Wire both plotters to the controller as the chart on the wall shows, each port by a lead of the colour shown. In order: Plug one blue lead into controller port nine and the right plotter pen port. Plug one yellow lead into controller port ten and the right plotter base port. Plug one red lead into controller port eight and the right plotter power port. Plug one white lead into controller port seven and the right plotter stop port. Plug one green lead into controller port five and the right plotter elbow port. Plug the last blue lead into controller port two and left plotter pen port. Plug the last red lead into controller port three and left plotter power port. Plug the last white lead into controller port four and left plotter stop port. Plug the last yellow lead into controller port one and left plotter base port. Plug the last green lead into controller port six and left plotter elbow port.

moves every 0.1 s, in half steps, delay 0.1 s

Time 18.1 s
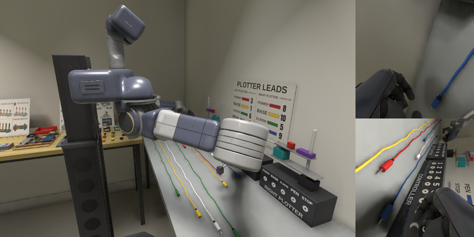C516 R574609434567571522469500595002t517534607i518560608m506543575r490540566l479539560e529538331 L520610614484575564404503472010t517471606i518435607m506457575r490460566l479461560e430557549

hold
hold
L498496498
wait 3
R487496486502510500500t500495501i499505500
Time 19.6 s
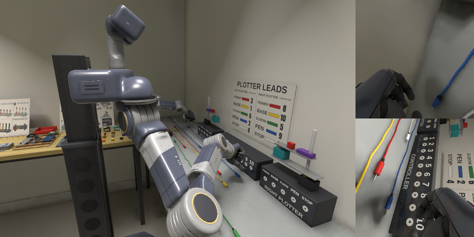C516 R569604423571570498508495600010t517529606i518565608m506543575r490540567l479539560e505578325 L520609614484575564404503472010t517471606i518435607m506457575r490460566l479461560e430557549

R485486474502536500500
R483486477502536500500
R482488481502534500500
R485490495502534500500
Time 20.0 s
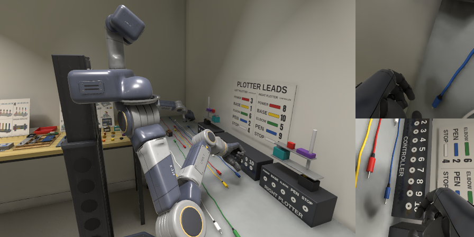C516 R565601416568570480535493593010t517529606i518565608m506543575r490540567l479539560e499589332 L520609614484575564404503472010t517471606i518435607m506457575r490460566l479461560e430557549

R490492510504534499500
R496498521504536499500
R499504529502536498500
R502508530502536498500
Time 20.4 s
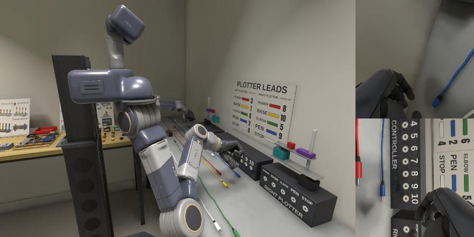C516 R563599416559571463562490578010t517529606i518565608m506543575r490540567l479539560e502597346 L520609614484575564404503472010t517471606i518435607m506457575r490460566l479461560e430557549

R503506528502534500500
R506506529504534499500
R508508531504534499500
R508510531504534499500
